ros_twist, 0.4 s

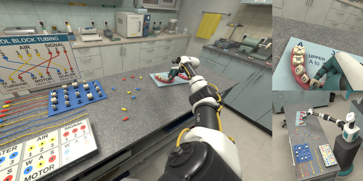R 389 -795 934, 17 20 -97, 72 -70 -1, 5, tips 16 32 124, 16 58 125, 7 46 63, -10 43 56, -22 42 51. Base. Head -46 35. Camera 97 -70 1385, 51 -58 -63, -71 -70 6

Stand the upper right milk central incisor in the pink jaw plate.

twist: {linear: {x: -0.001, y: 0.000, z: -0.027}, angular: {x: 0.00, y: 0.00, z: 0.00}}
gripper: {position: 0.000}
thumb: {thumb_x: 0.000, thumb_y: 0.000, thumb_z: 0.000}
index: {index_x: 0.000, index_y: 0.000, index_z: 0.000}
middle: {middle_x: 0.000, middle_y: 0.000, middle_z: 0.000}
ring: {ring_x: 0.000, ring_y: 0.000, ring_z: 0.000}
little: {little_x: 0.000, little_y: 0.000, little_z: 0.000}
cmd_vel: {linear: {x: 0.000, y: 0.000}, angular: {z: 0.000}}
head: {pan: 0.00, tilt: 0.00}
